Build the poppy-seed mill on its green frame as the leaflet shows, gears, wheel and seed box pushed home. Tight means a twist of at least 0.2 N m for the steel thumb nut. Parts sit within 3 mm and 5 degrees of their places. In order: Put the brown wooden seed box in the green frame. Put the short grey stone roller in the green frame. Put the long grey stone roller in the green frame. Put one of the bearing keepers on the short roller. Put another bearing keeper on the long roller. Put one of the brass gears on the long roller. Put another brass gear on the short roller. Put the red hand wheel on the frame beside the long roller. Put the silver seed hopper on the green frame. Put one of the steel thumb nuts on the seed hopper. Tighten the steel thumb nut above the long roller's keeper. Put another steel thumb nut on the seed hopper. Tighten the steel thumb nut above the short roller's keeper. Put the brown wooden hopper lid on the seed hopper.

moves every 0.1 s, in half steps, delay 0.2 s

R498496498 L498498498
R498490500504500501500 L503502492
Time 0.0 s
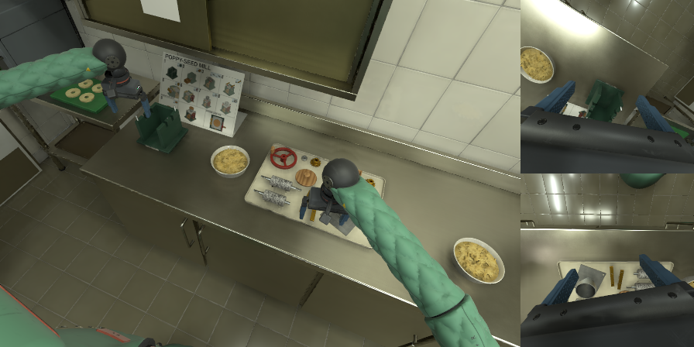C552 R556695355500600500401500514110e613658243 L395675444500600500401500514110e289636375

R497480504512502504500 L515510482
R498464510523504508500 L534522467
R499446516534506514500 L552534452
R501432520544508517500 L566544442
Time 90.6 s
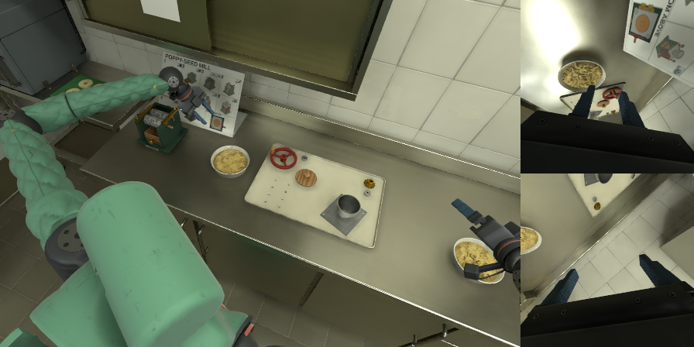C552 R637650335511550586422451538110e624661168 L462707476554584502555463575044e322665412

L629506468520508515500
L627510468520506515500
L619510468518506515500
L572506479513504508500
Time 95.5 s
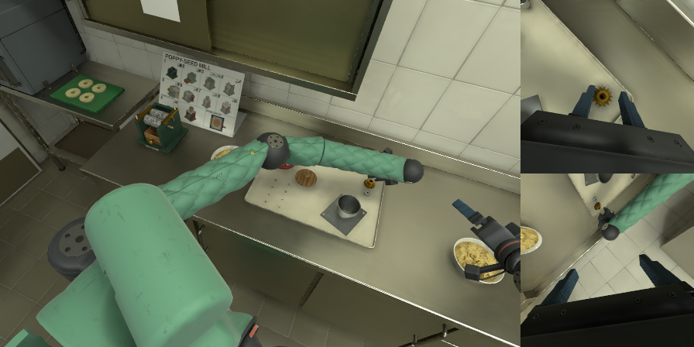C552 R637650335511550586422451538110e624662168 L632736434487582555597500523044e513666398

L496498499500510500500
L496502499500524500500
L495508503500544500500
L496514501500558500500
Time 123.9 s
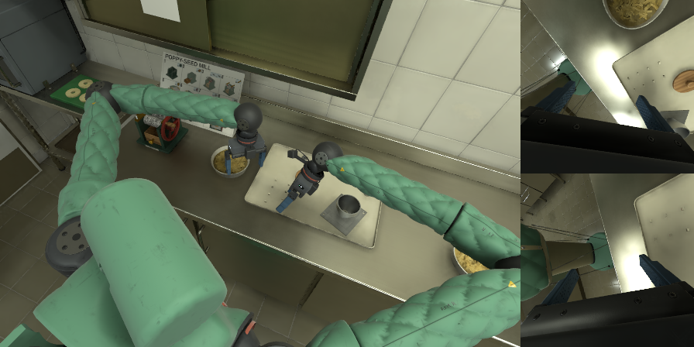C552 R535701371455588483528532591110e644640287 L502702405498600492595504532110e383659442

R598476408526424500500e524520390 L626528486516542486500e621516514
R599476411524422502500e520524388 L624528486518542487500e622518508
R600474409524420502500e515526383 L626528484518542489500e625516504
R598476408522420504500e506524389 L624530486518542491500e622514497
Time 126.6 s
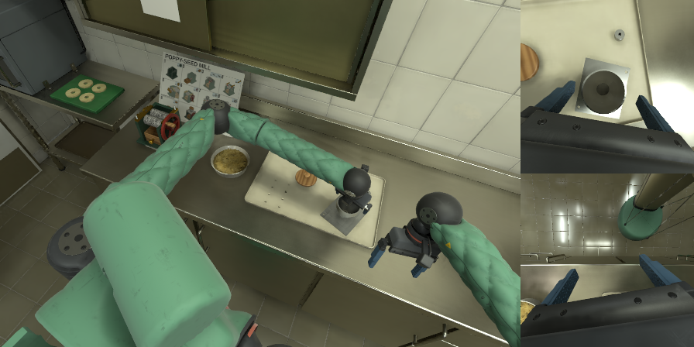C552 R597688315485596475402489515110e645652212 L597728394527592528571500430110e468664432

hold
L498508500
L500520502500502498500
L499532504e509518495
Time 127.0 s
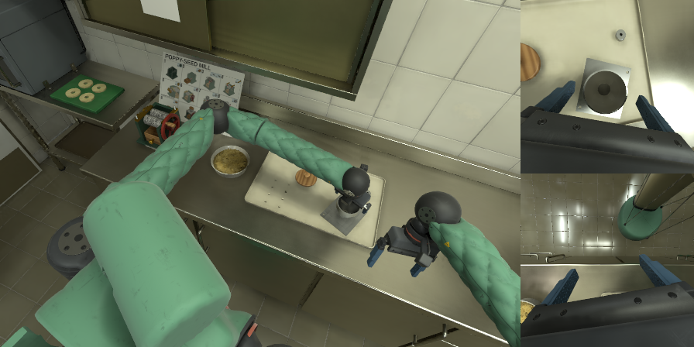C552 R597688315485596475402489515110e645652212 L597728394527592528571500430110e468664432

L499536504e511522494
L498528502
L498518500500500500460
L496508499500500500460
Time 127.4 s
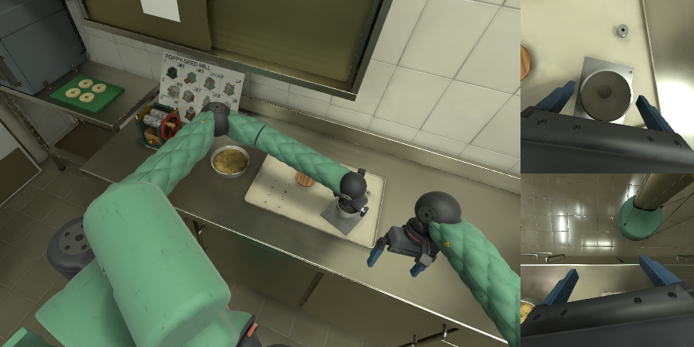C552 R597688316485596475402489515110e645652212 L597736395528592527571500429110e468668432

L496504497500500500460
L496500499500500500460
L498500500500500500460
L498500500500500500490
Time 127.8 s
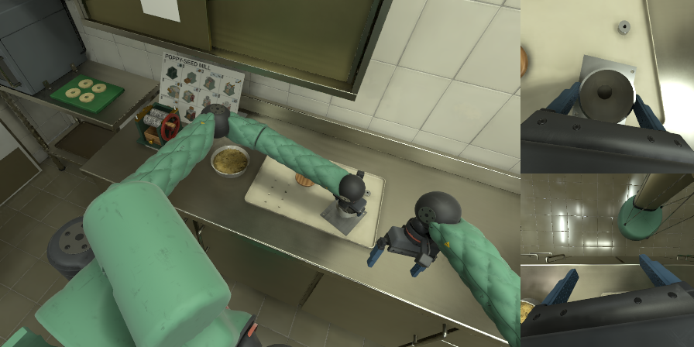C552 R597688315485596475402489515110e645652212 L597737395528592527571500429090e468669432

L498500500500500500490
L498500500500500500490
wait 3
L498492500
L494482501
L481464507
L461450516500498500500
L430444529500496498500
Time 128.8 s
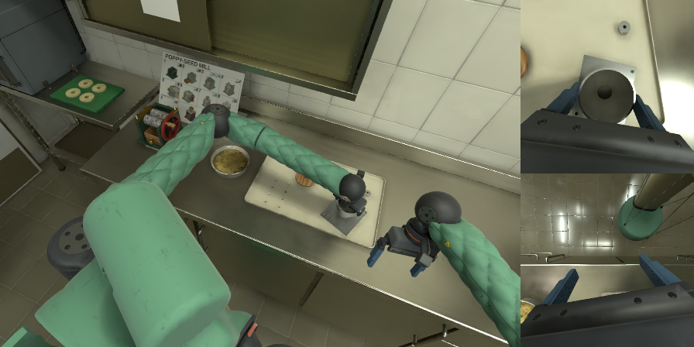C552 R597688316485596475402488515110e645652212 L596736395527592527571500429090e466667433

L406444544500494498500e418472531
L390452553500494500500e402472533
L382454556500494502500
L382456556500494502500
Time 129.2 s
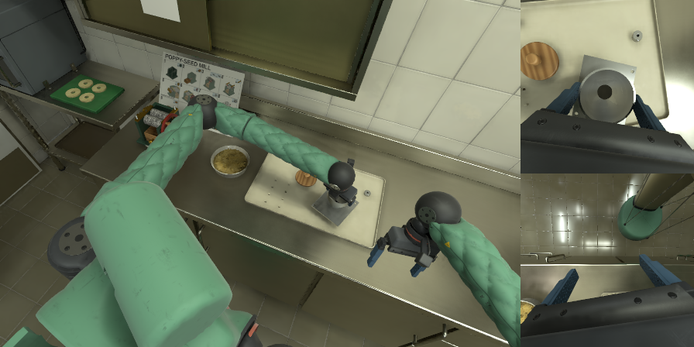C552 R597688315485596475402489515110e645652212 L584726401527592528573499431090e454663438

L382456556500492500500
L382456556500492500500e380480513
Re502496511 L377458557500494500500e373480506
L375460557500494500500e374482500
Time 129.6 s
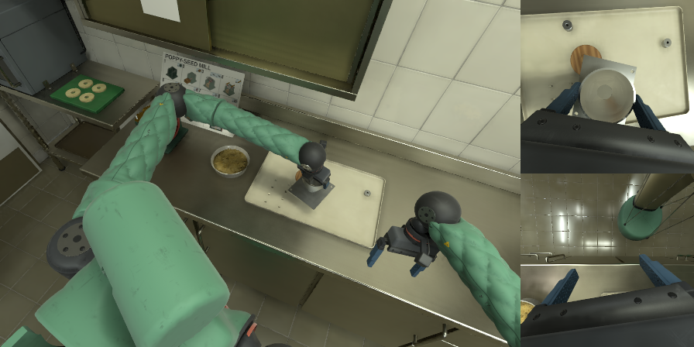C552 R597688316485596475402489515110e645653211 L556717415525592529576499435090e421656445

L375460559500492500500e373484494
L377464559500492500500e372492488
L377464559500492500500e378496480
L375466557500492502500e379498474
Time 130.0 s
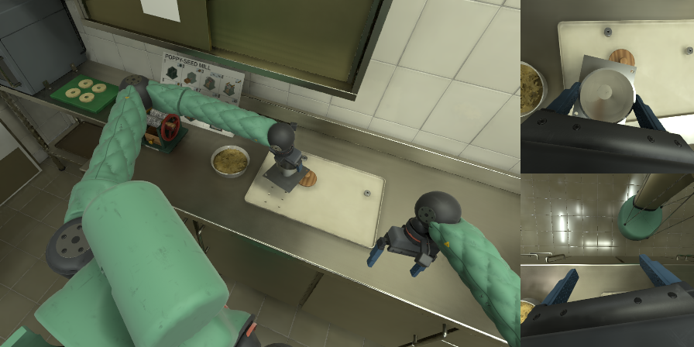C552 R597688315485596475402489515110e645652211 L531709427524592530579499439090e392652444

R498498500 L375466559500494500500e378498466
L377466557500494500500e383494461
L375468559502492500500e386496455
L375470559502492500500e388506452
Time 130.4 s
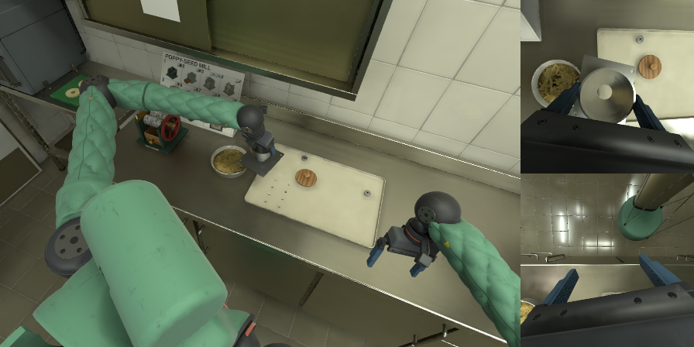C552 R597688316485596475402489515110e645652211 L505703440522592531582499443090e364651437

L377472557500494500500e393506446
L375472559500492500500e400506443
L375474559500492500500e404510440
L375474559500492500500e415508440
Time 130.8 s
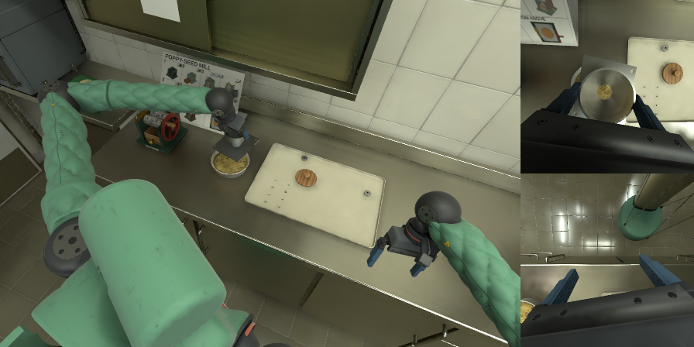C552 R597688316485596475402489515110e645653211 L479697453521592532585500447090e339652425

L375480557500492500500e421510439
L375476559502492500500
L377478557502494500500
L377480557500494500500
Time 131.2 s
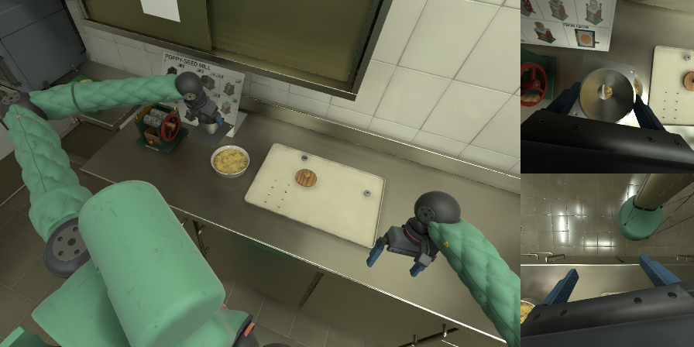C552 R597688316485596475402489515110e645652211 L453693466519592533588499452090e320654410

L377482557500492500500
L377482557502492500500
L380484556502492500500
L388492551502494500500
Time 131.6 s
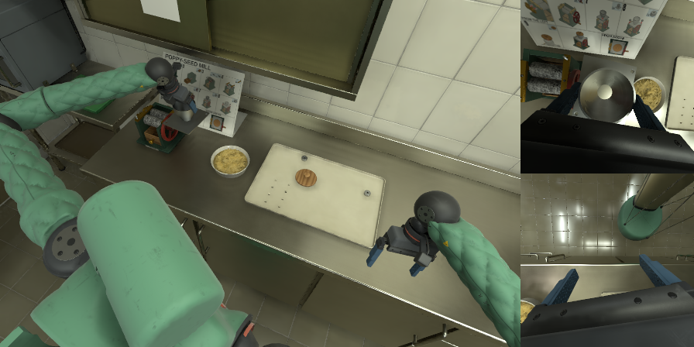C552 R596688316485596475402489515110e645652211 L426690479517592534590499456090e307657397

L397500546502494500500
L417510537500494500500
L437516528500496500500
L459520518
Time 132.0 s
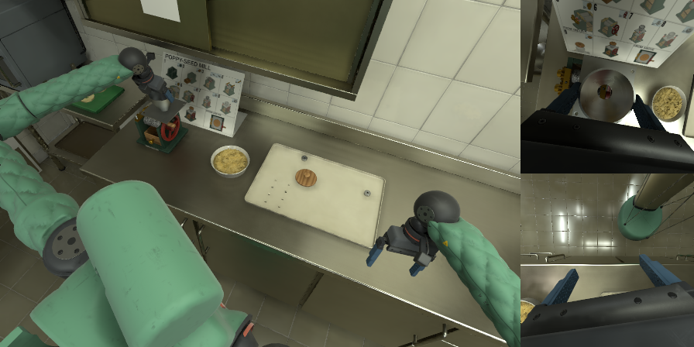C552 R596688316485596475402489515110e645652211 L403690490516592536592500461090e300659388

L476520508502498500500
L492512501
L498504498
L501498496
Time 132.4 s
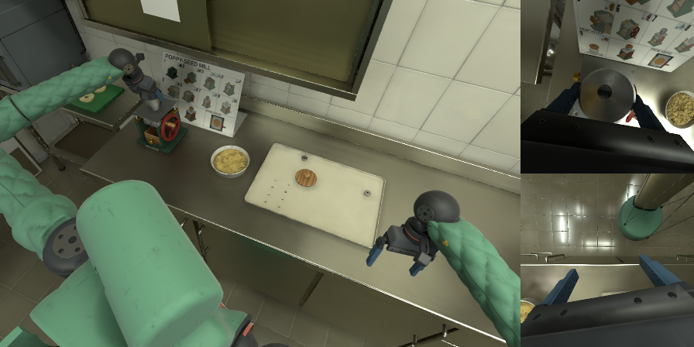C552 R596688316485596475402489515110e645652211 L395696495515592536593500462090e298659385

hold
hold
L503494496
hold
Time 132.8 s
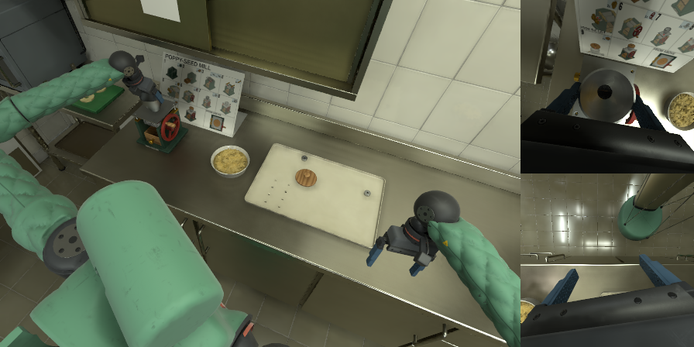C552 R596688316485596475402489515110e645652211 L395697495515592536593500462090e298659385

L501494496
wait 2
L503494494
L505492493
L505492495
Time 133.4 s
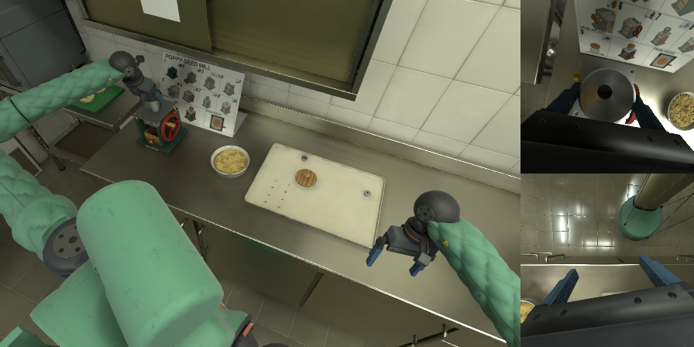C552 R596688316485596475402489515110e645652211 L395697494515592536593500462090e298659385

hold
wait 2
L499496496
L499498496
L499502496
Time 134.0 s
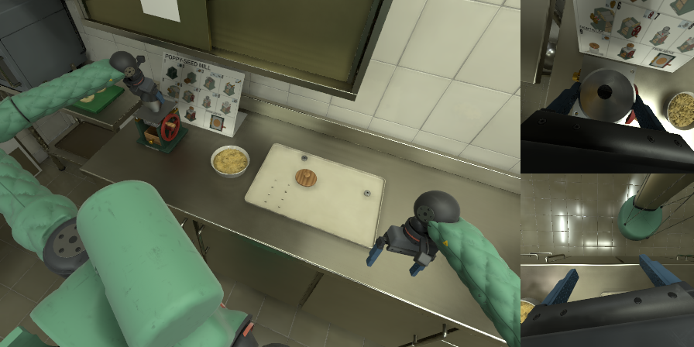C552 R596688316485596475402489515110e645652211 L396697494515592536593500462090e298659385

L499504496
L501504496
L501504496
L501504496
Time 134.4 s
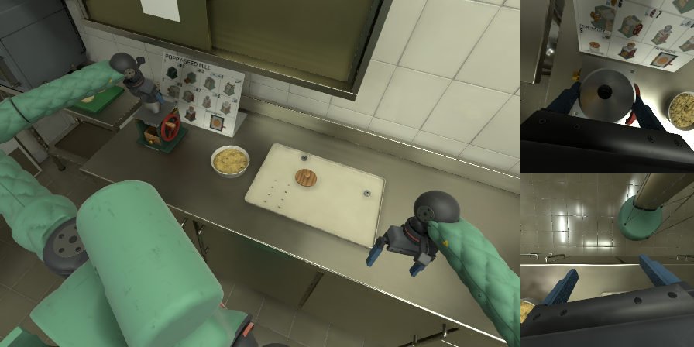C552 R596688316485596475402489515110e645652211 L395698494515592536593500462090e298660385

L501504496
L501504496
L501504496
L501504496
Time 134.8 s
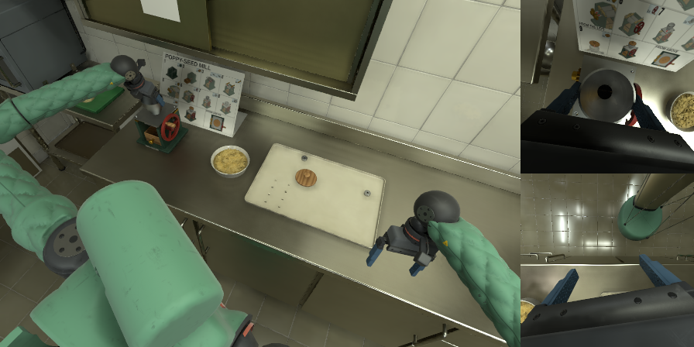C552 R596688316485596475402489515110e645652211 L395701494515592536593500462090e298660385

L501504496
L501502496
hold
L501494496
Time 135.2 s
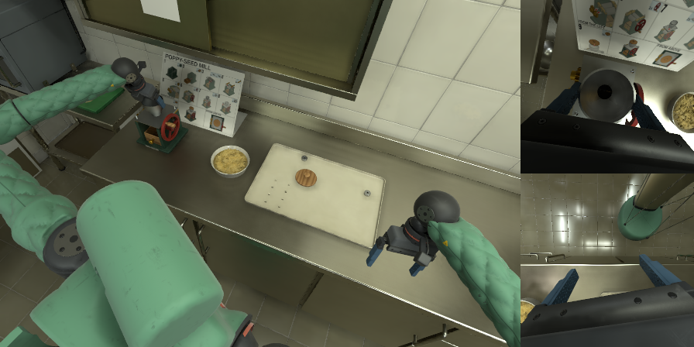C552 R596688316485596475402489515110e645652211 L395702494515592536593500462090e298660385

hold
hold
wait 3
L500496498500500500520
hold
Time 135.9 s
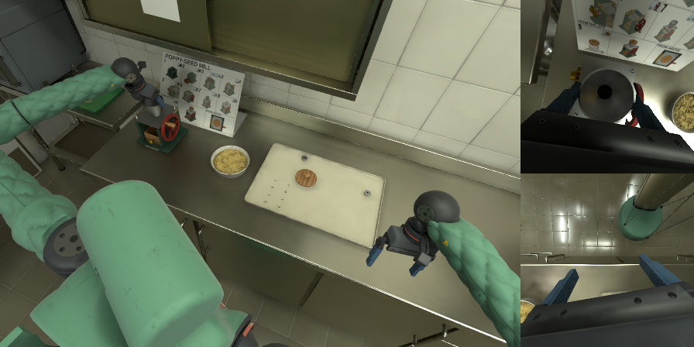C552 R596688316485596475402489515110e645652211 L395702494515592536593500462090e298660385

hold
hold
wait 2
L501490496
L501482496
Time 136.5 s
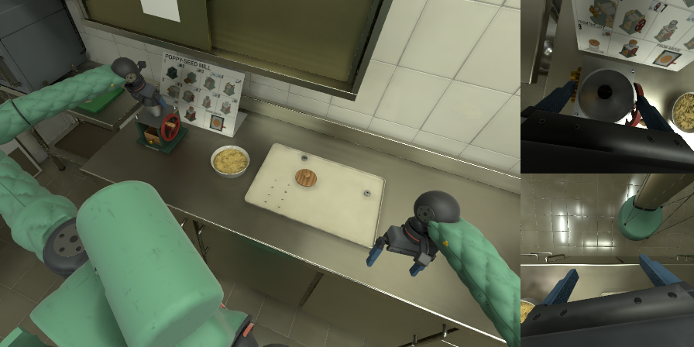C552 R596688316485596475402489515110e645652211 L395702494515592536593500462110e298660385

L501462496
L503436496
L515428492
L535440481498500502500
